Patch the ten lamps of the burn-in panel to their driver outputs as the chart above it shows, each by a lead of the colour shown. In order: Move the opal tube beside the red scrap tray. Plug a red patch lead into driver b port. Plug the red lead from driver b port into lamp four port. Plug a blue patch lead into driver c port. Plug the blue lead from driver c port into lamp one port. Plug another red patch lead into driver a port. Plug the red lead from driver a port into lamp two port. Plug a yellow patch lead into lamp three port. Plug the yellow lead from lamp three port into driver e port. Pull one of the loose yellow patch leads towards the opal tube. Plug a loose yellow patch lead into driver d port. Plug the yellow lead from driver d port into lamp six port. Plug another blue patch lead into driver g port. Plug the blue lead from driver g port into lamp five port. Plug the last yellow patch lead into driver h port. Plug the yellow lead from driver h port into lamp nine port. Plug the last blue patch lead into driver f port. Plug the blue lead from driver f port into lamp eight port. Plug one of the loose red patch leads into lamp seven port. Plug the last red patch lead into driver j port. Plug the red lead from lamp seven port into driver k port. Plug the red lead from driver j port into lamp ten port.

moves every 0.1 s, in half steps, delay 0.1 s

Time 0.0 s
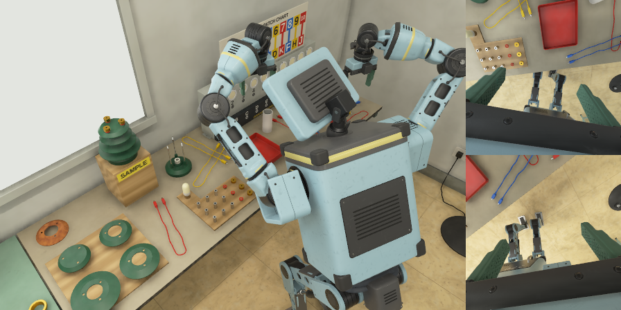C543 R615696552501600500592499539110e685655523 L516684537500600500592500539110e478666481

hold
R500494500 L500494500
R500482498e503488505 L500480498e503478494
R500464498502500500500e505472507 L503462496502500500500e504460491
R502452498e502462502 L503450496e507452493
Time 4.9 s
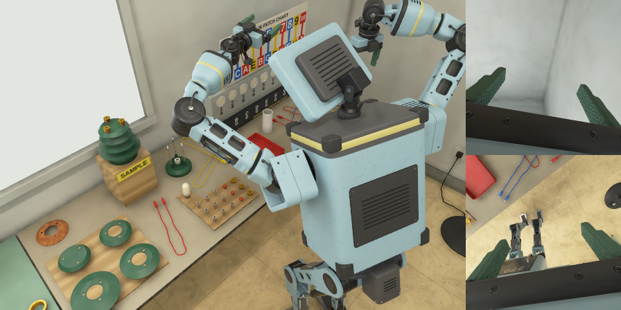C543 R614674552501600500592499539110e685633524 L523633575558483580419498558110e460660464

L392554534462456444500e484516479
L389570525462454446500e483520480
L391586516459454447500e485518481
L394598502459454449500e487516481
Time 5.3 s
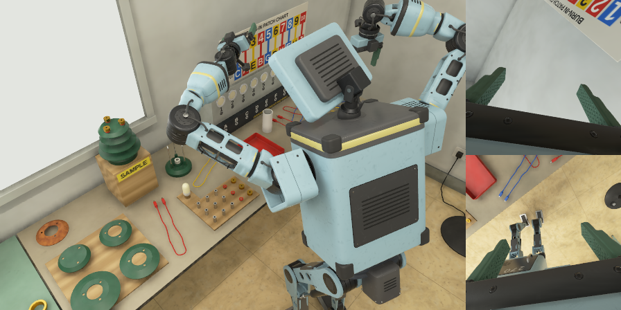C543 R614674552501600500592499539110e685633524 L499646582521491597415548523110e456664460

L401610487458452453500e487516481
L407616474457452457500e489516484
L418620460457454459500
L427622447456454463500
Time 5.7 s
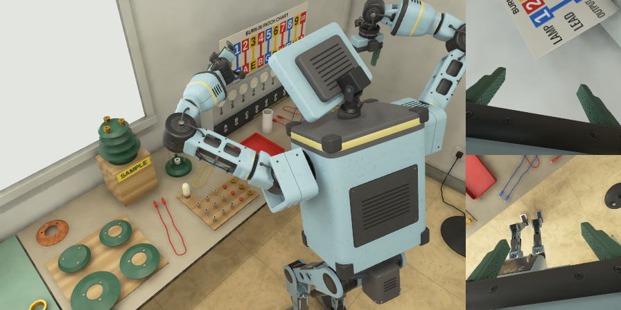C543 R614674552501600500592499539110e685633524 L477670578487521597439575476110e453668456

L433618436456454465500
L443614426457456469500
L451608415457456471500
L455606406457456471500
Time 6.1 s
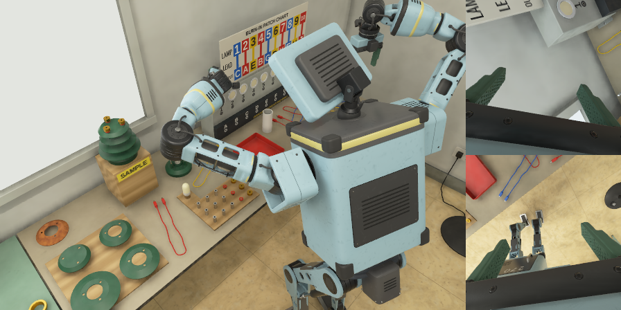C543 R614674552501600500592499539110e685633524 L464696563467555577474573436110e451672451

L457604394457454467500
L461600385459452461500
L467592388464454456500
L475578399474456454500
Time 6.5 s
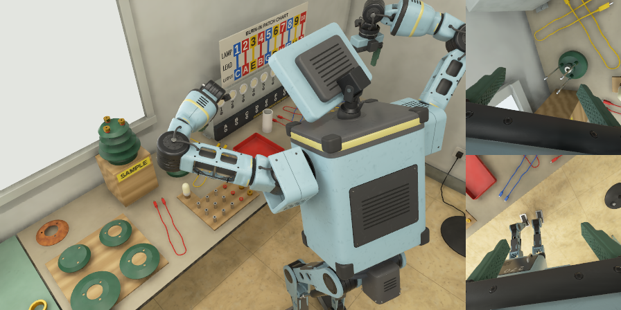C543 R614674552501600500592499539110e685633524 L455719539467584542518550415110e449677445

L480562417482460456500
L485550432488464459500
L489542441493468464500
L492534447494470468500
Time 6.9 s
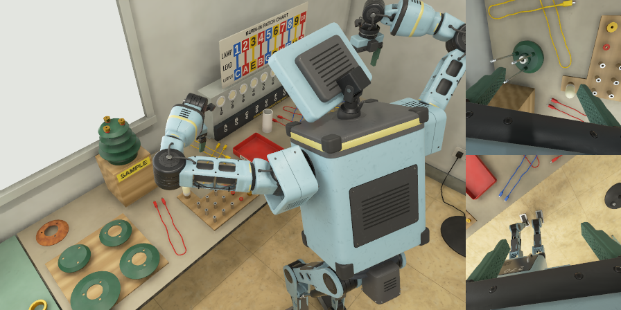C543 R614674552501600500592499539110e685633524 L452732523485595526552530420110e447684433

L495528454496474471500
L496524458495476473500
L497518465496478477500
L497514471498482481500
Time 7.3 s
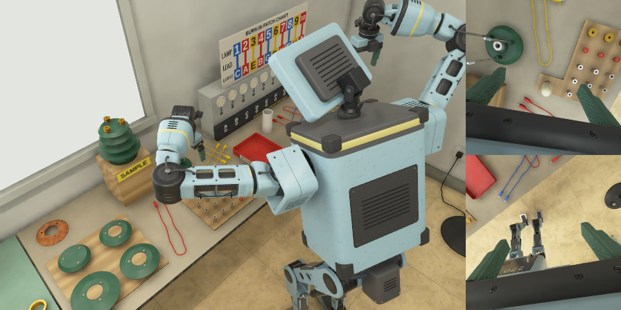C543 R614674552501600500592499539110e685633524 L450739511504598521574511434110e447689424

L499512475497486485500
L499508482498488489500
L500506488500492492500
L500504492499496494500
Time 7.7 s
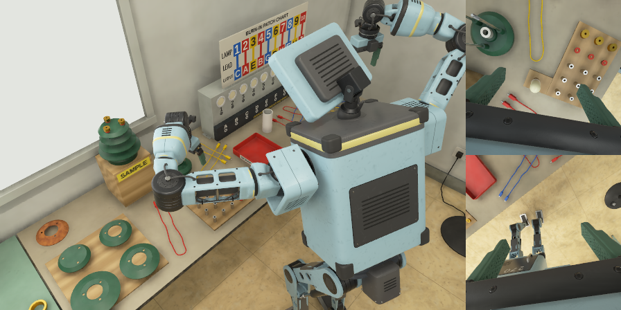C543 R614674552501600500592499539110e685633524 L450741506512597520581502442110e448692419

hold
hold
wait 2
R496500497500502502500
R493502495497506506500
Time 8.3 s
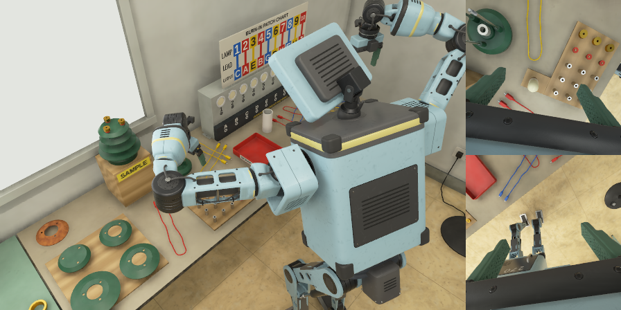C543 R614674552501600500592499539110e685633524 L450741505514597520582500443110e448692418

R488502489494510509500
R485502485491514513500
R479500482488516518500e510502492
R474500479486520522500e512500488
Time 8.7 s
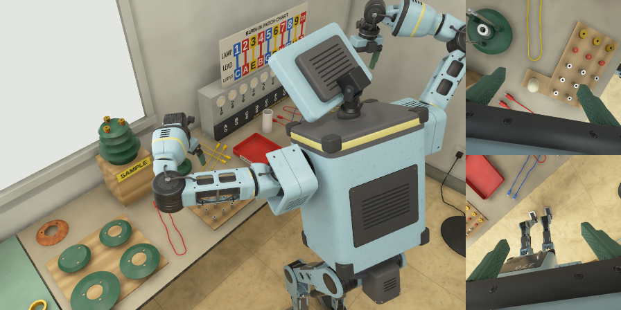C543 R612674550494600496594507532110e686634523 L450741505514597520582500443110e448692418

R468498475483526523500e514502491
R465492473479530524500e516506491
R461488470474534528500e516508489
R457482469470538531500e519508487
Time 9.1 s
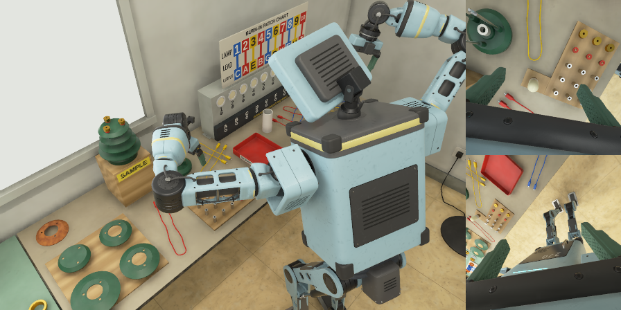C543 R604673543473595484596529508110e688634521 L450742505514597520582500443110e448692418

R455474471465542532500e521508488
R454466473459546533500e523508488
R454456477453548534500e523510486
R456448483446552534500e525514487
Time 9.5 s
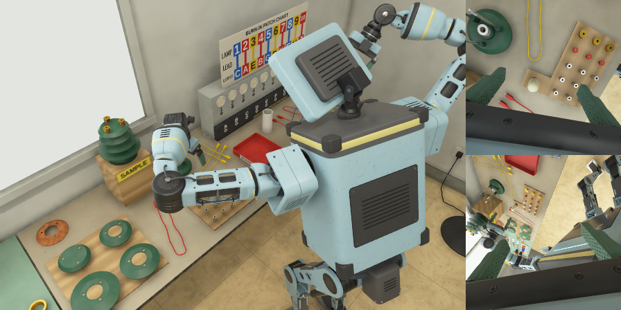C543 R594667537444579473582546466110e693636518 L450741505514597520582500443110e448692418

R458442494438554535500e527516485
R463434503432554536500e525514485
R471428515426556535500e527518485
R481426527418556535500e527520485
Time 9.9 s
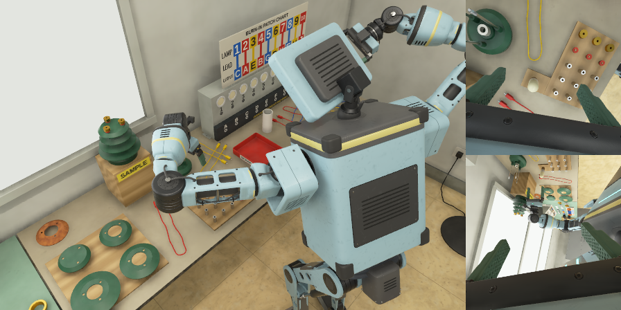C543 R585654536416547472546533417110e698639515 L450741505514597520582500443110e448692418

R490428541412554536500e527520485
R503434556406554535500
R515444570399552536500
R529458583395550539500
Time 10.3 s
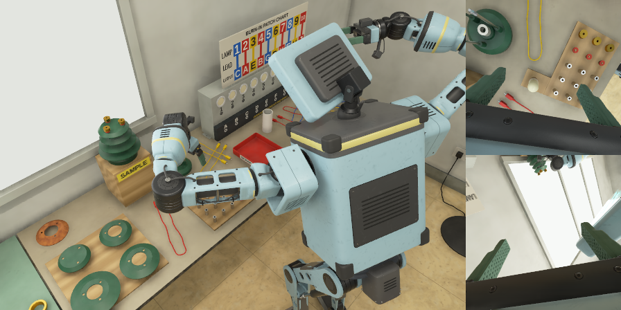C543 R584638546401510493504472404110e704643511 L450741505514597520582500443110e448692418

R543476594392550540500
R556496600394548541500
R568516603398546541500
R576538600403546540500
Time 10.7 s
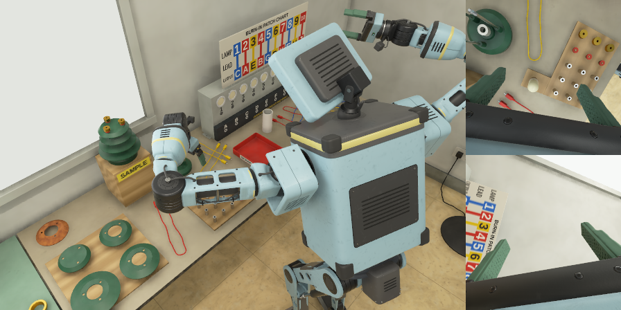C543 R592634564404492527492415448110e710649509 L450741505514597520582500443110e448692418

R581558595410544535500e527544499
R585574588416544533500e526550505
R585588578423542528500e524556511
R581598567431540521500e524560515
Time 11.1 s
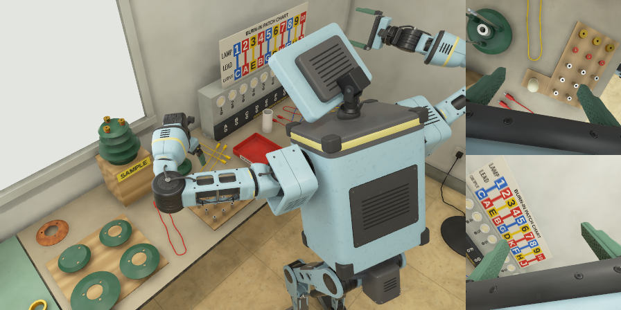C543 R611649588424503565516404522110e716659509 L450741505514597520582500443110e448692418

R575608555436536514500e519562520
R567616544439532509500e514564523
R557618531444526505500e510566524
R547618519447522500500e505564525
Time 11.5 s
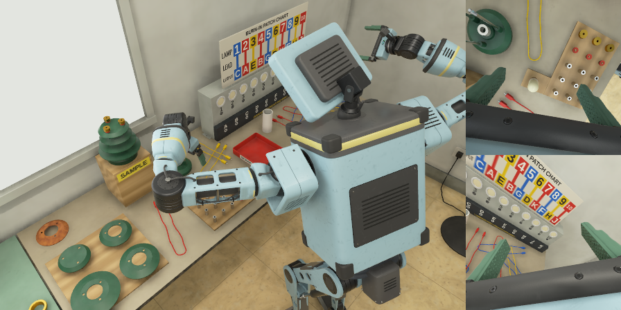C543 R627673598441531575535426558110e720673514 L450741505514597520582500443110e448692418

R535616507450518496500e501560527
R525612495452512495500e497560528
R517606485452508493500e492556531
R508600477455504489500e488554532
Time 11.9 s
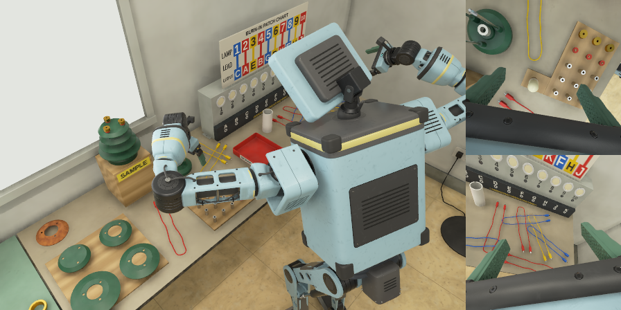C543 R634698599451559564541451577110e721687519 L450741505514597520582500443110e448692418

R503592472459502490500e484554530
R498582467461500490500e484550530
R497570465463498489500e482544529
R495558464468494488500e480540529
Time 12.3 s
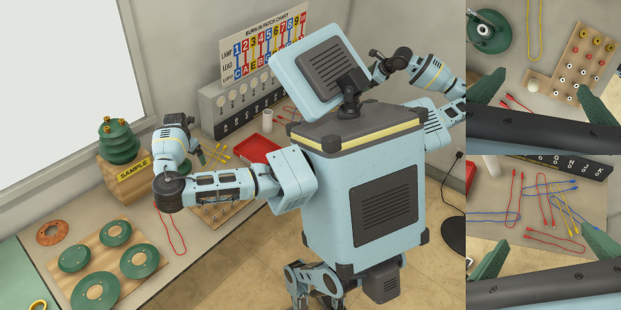C543 R634717592457580543539474588110e718698526 L450741505514597520582500443110e448692418

R493554464472494488500e481538525
R492546466475494491500
R494538468477492492500
R497528475481494492500
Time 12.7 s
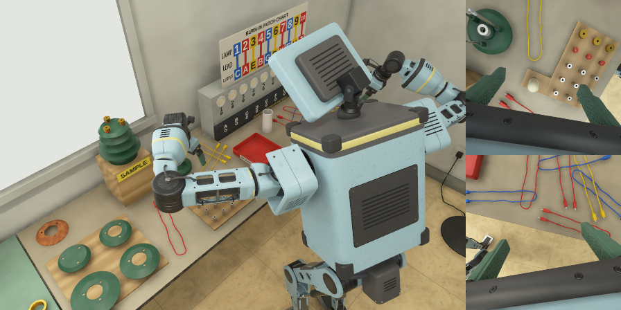C543 R633728584462590523534490594110e714706531 L450741505514597520582500443110e448692418

R496524479485494493500
R496518481489494494500
R499512485491496494500
R500508492494498497500
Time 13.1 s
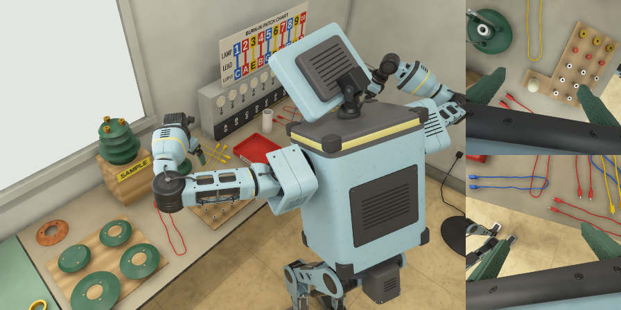C543 R632733580466593513530498596110e711709534 L450741505514597520582500443110e448692418

R499504496
R500502498498500500500
R500500500
hold
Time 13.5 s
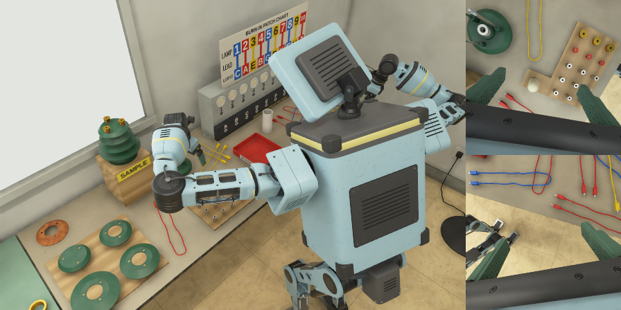C543 R632734579467594510529500596110e710710534 L450741505514597520582500443110e448692418

hold
B501499503
B503494515
B507487532
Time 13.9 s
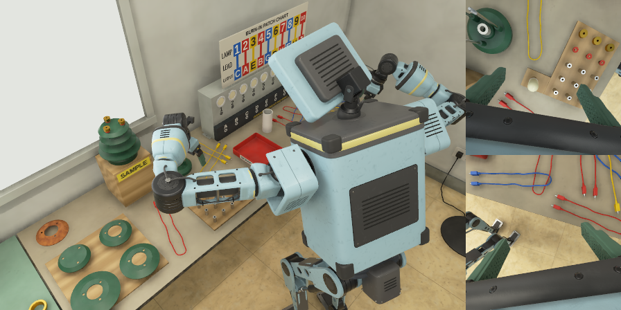C543 R632734579467594510528500596110e710710535 L450741505514597520582500443110e448692418

B511480548
B514475558
B515473563
B515474563
